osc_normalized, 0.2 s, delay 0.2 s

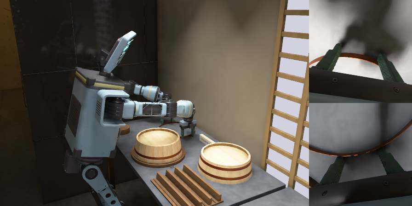R 603 -78 13, -1 0 -100, 100 1 -1, 71. L 599 215 13, 0 0 -100, 100 1 0, 76. Base. Camera -416 -1623 884, 42 85 -32, 89 -45 -1

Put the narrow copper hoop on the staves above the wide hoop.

[-0.001, 0.003, 0.087, -0.002, -0.004, -0.003, -0.28, 0.000, 0.001, 0.087, 0.000, 0.000, 0.000, -0.27, 0.000, 0.000, 0.000]
